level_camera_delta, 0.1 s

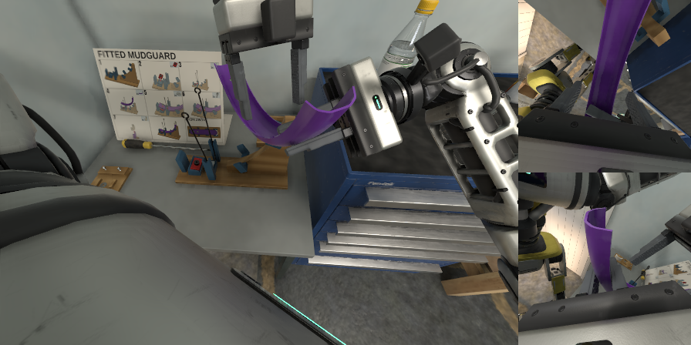R 42 172 187, -93 26 -26, -36 -57 73, 19. L 21 163 257, 15 95 -28, 90 -1 44, 80. Base. Head 31 53. Camera 1262, 0 80 60, 100 0 0

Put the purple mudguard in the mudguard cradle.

R500500500500500500481 L503513497502501502500 B500500500
